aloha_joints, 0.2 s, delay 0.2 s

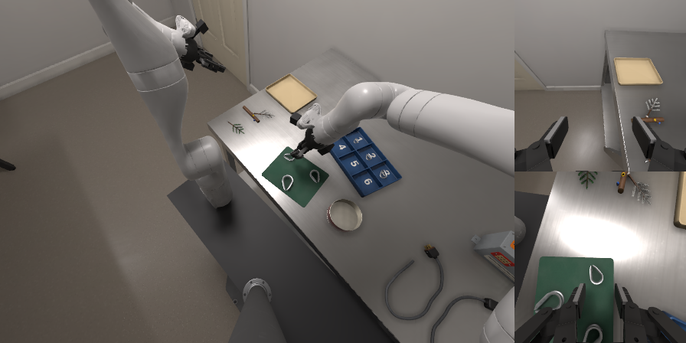R joints 42 44 -24 81 5 41 37, 346 226 79, -5 35 -93, 99 15 0, 42. L joints -72 23 12 116 -61 64 129, 340 657 167, 72 -13 -68, -12 -99 6, 85. Camera -14 45 685, 29 32 -90, 74 -68 0
[-1.260, 0.396, 0.210, 2.032, -1.062, 1.118, 2.243, 1.00, 0.735, 0.770, -0.426, 1.420, 0.084, 0.717, 0.654, 0.49]

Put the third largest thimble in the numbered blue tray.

[-1.260, 0.397, 0.210, 2.031, -1.061, 1.119, 2.243, 1.00, 0.755, 0.818, -0.439, 1.406, 0.104, 0.689, 0.692, 0.49]
